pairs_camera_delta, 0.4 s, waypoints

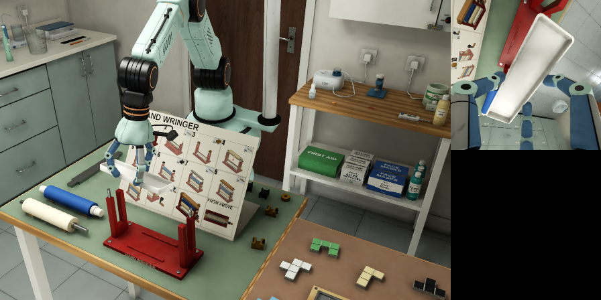R -231 59 1052, -13 92 36, -51 25 -82, 66, tips 0 -46 146, 32 22 146, -32 22 146. Base. Camera 816, 1 -87 -50

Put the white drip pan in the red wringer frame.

position x=+28 y=+59 z=+2 rotation rx=+8.1 ry=+1.1 rz=-6.5 grip=-15 thumb thumb_x=+0 thumb_y=+13 thumb_z=-2 index index_x=-5 index_y=-6 index_z=-2 middle middle_x=+5 middle_y=-6 middle_z=-2
